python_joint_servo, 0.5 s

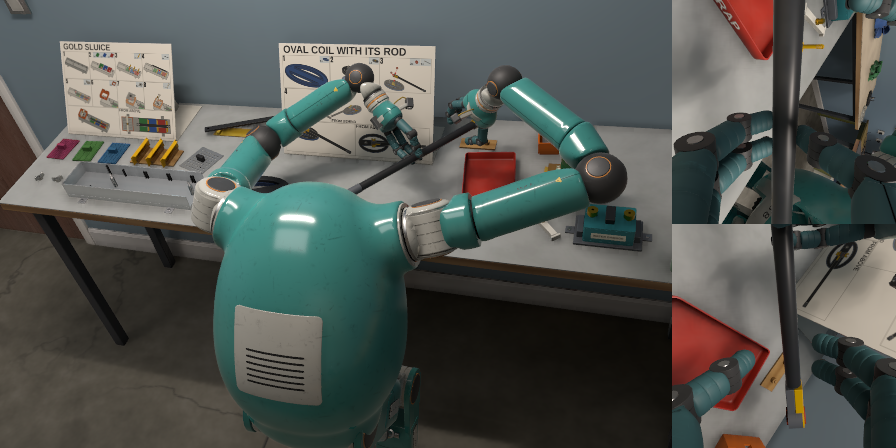R joints 88 103 -36 123 114 -63 -1, 486 -224 179, 35 47 -81, 54 60 59, 45, tips 0 -32 145, 12 30 146, -12 30 146. L joints 99 32 -41 88 -67 83 -52, 430 -120 137, -46 -65 -60, -37 -47 80, 12, tips 0 16 145, 12 -14 146, -12 -14 145. Torso joints 328. Base. Camera -858 -512 1234, 65 32 -69, 30 -94 -16
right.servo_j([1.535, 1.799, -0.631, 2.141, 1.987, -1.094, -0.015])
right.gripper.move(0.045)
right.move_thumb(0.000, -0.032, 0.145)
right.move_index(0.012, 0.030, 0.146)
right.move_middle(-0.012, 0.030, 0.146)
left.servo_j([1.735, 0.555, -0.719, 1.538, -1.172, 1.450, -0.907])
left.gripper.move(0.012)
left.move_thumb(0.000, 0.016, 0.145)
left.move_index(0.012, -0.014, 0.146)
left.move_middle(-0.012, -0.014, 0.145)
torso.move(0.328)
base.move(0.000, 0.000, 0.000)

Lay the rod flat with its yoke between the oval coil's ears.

right.servo_j([1.541, 1.744, -0.644, 2.142, 1.922, -1.102, 0.017])
right.gripper.move(0.037)
right.move_thumb(0.000, -0.028, 0.145)
right.move_index(0.012, 0.026, 0.146)
right.move_middle(-0.012, 0.026, 0.146)
left.servo_j([1.736, 0.556, -0.719, 1.539, -1.174, 1.451, -0.905])
left.gripper.move(0.000)
left.move_thumb(0.000, -0.013, 0.129)
left.move_index(0.012, 0.008, 0.136)
left.move_middle(-0.012, 0.011, 0.132)
